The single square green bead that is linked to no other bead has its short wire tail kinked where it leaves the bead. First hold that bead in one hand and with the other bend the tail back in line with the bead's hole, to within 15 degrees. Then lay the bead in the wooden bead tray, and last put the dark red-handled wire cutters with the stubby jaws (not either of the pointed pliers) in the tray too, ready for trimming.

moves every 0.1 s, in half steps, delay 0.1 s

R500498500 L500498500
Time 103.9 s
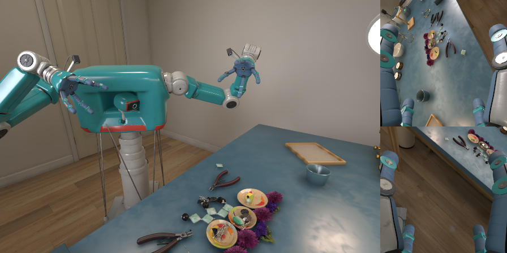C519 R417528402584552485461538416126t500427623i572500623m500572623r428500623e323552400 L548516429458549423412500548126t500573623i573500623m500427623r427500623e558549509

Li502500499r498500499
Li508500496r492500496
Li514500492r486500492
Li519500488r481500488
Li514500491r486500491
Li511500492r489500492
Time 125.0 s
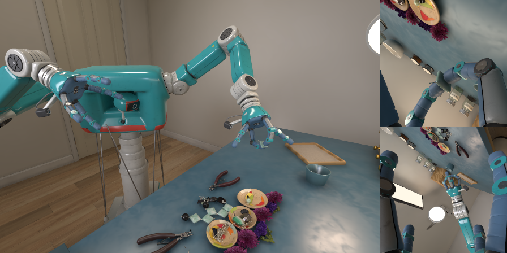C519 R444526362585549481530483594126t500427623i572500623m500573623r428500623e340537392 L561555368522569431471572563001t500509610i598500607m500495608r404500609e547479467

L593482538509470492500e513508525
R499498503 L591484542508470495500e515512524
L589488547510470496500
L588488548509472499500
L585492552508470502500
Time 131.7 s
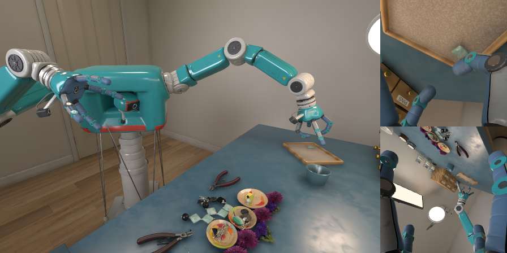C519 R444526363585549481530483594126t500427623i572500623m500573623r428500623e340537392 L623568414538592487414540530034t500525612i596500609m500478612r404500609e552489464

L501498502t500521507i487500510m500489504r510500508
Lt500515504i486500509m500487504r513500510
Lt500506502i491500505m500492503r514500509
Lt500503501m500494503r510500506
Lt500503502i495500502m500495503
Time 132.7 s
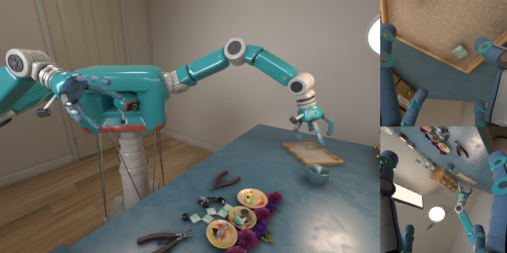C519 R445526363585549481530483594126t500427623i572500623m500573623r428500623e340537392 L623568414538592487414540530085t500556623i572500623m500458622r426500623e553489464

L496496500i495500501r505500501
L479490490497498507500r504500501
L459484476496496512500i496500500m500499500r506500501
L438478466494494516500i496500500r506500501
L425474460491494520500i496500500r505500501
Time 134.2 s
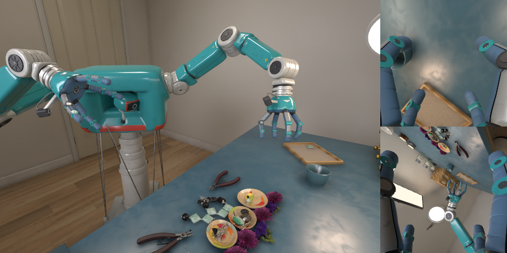C519 R444526363585549481530483594126t500427623i572500623m500573623r428500623e340537392 L567555383492594468401495510089t500556623i556500624m500454623r449500624e546479463

L412500452487492525500e502510489
L412504454487492525500r503500499
L413508456489492524500
L413510453489492524500
L413516453490492525500
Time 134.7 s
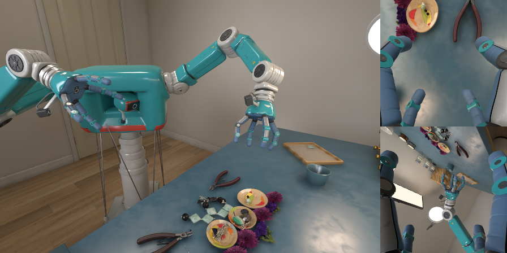C519 R444526363585549481530483594126t500427623i572500623m500573623r428500623e340537392 L542557369474587458404473504089t500556623i556500624m500454623r454500623e544481457

L417520456487492525500
L424528458489492524500
L434534464490494521500
L459540476491496515500
L481540488495496510500
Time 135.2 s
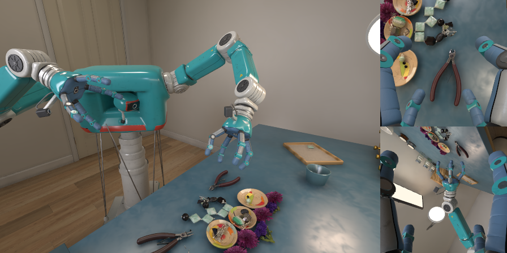C519 R444526362585549481530483594126t500427623i572500623m500573623r428500623e340537392 L523566358460576448411454502089t500556623i556500624m500454623r454500623e544489449

L495524496e500516488
Le496502493
hold
hold
L501510502
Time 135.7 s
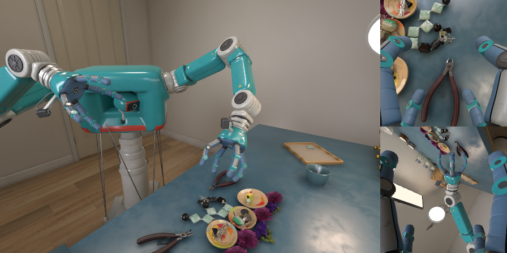C519 R445526363585549481530483594126t500427623i572500623m500573623r428500623e340537391 L523569358459574447412453501089t500556623i556500624m500454623r454500623e544491447

L501520502500498500500
L501524502
L498520501
L498514501
L499512503
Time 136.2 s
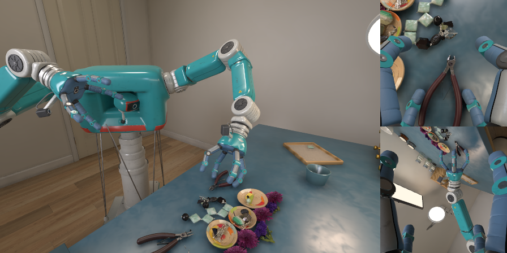C519 R444526363585549481530484594126t500427623i572500623m500573623r428500623e340537391 L523574357460574447412453500088t500556623i556500624m500455623r455500623e544494446

L499512503500500500500m500497501
Lm500495502r497500501
Lr495500501
hold
Lm500507501r507500501
Lm500508502r508500502
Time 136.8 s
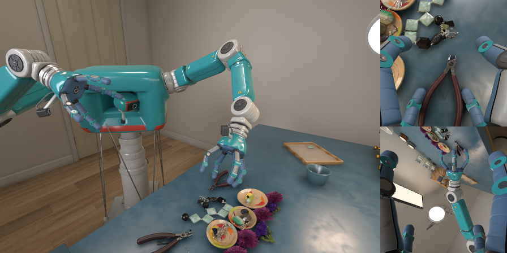C519 R444526363585549481530484594126t500427623i572500623m500573623r428500623e340537392 L523575357461574446412453500086t500556623i556500624m500457623r456500623e544494446

Lr507500502
Lm501501502r500501502
Lm501498501r496501501
Lm502497501r494502501
Lm502497502r493502501
hold
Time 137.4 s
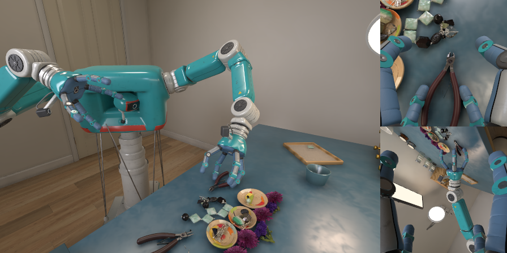C519 R444526363585549481530484594126t500427623i572500623m500573623r428500623e340537391 L523575357460574446412453500080t500556623i556500624m500463625r461500624e544494446

hold
hold
hold
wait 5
Lm500512499r511500500
Lr510500500
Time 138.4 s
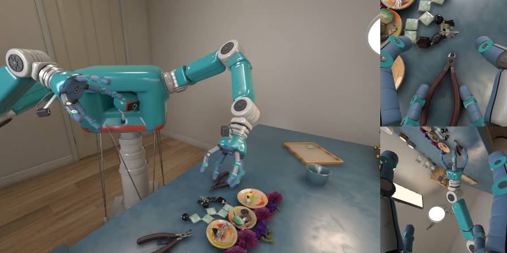C519 R444526363585549481530484594126t500427623i572500623m500573623r428500623e340537391 L523575357460574446412453500080t500556623i556500624m500463626r461500625e544494446

Lm500510499r509500500
Lm500503500r501500501
Lr497500501
Lr496500501
Lr495501501
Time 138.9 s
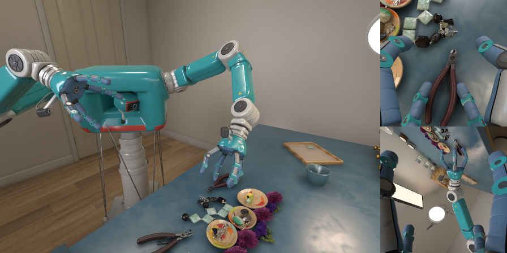C519 R444526363585549481530484594126t500427623i572500623m500573623r428500623e340537391 L523576357460574447412453500073t500556623i556500624m500469626r467500625e545494445

Lr494501501
Lr494502501
Lr494502501
Lr493503501
Lm501501501r493503501
Lm500508497r509500498
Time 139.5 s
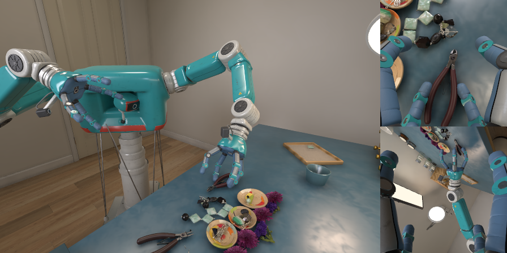C519 R444526363585549481530484594126t500427623i572500623m500573623r428500623e340537391 L523575357460574446412453500074t500556623i556500624m500469626r466500625e545494445

Lm500509500r508500501
hold
Lm500506501r504500501
hold
Lm499505499
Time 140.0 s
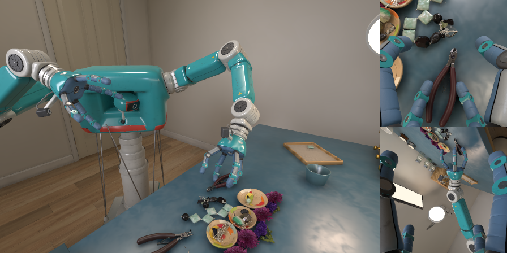C519 R444526363585549481530484594126t500427623i572500623m500573623r428500623e340537391 L523576358460574446412453500071t500556623i556500624m500471627r469500626e545494446

Lm499505499
Lm499505499
Lm499504499r503500500
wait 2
L498484501500496500500
L501464502500490500500
L508440505500482500500m500505499r505500499
L519430512500474500500m500506499r507500499
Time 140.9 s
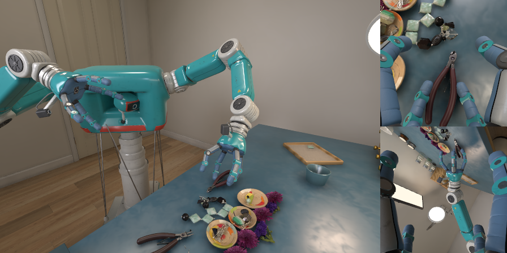C519 R445526362585549481530483594126t500427623i572500623m500573623r428500623e340537391 L523571358463575445412453495072t500556623i556500624m500471627r467500627e544489448

L534438516500468500500m500507499
L547452522500464500500m500508499r508500500
L555464527500464500500
L559470529499464498500r509500499
L562478530499464498500
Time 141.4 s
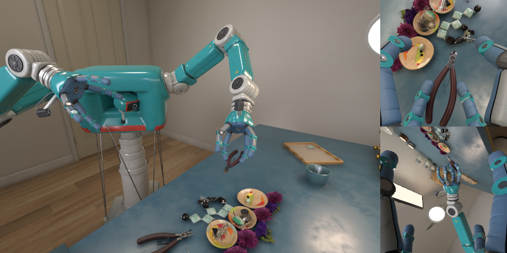C519 R445526363585549481530483594126t500427623i572500623m500573623r428500623e340537391 L537557363484574435419452466071t500556623i556500624m500472628r468500628e541476458

L563480529500464500500
L563484529502462499500
L564486530502462499500
L567488531500464500500
L566490529499464498500
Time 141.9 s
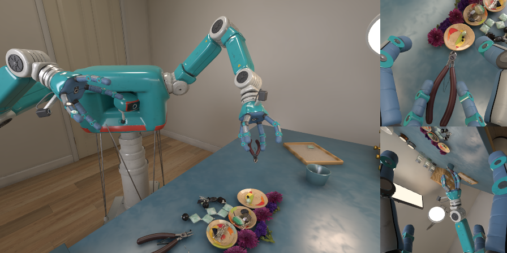C519 R444526363585549481530483594126t500427623i572500623m500573623r428500623e340537391 L555554371506575434436452440071t500556623i556500624m500472628r468500628e536469462

L558492527499468498500e490490504
L548492524500474500500e502496506
L547494522500476500500e502498503
L549496521500474500500e500500500
L549496521500474500500e500502500
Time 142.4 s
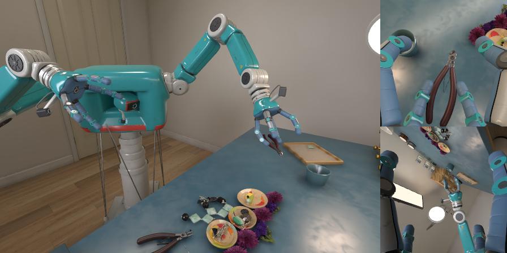C519 R445526363585549481530484594126t500427623i572500623m500573623r428500623e340537392 L569553377522575437451453427071t500556623i556500624m500472628r468500628e535468463

L554496525500472500500e501502497
L562498530500468500500e501502494
L570502531500464500500e504506491
L575504533500462500500e509514492
L578506533500462500500e521520499
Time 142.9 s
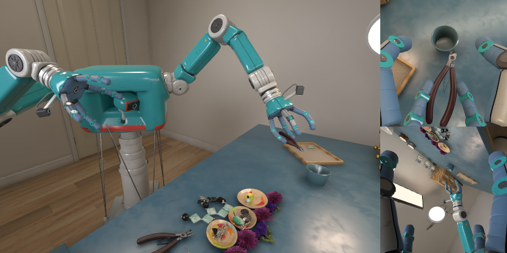C519 R444526363585549481530484594126t500427623i572500623m500573623r428500623e340537392 L586554384540575447475453415071t500556623i556500624m500472628r468500628e537469462

L578508533500462500500e534530509
L578510533499464498500e543538515
L577512532501464497500e546546520
L574512531502464499500e538544507
L570516531500466500500
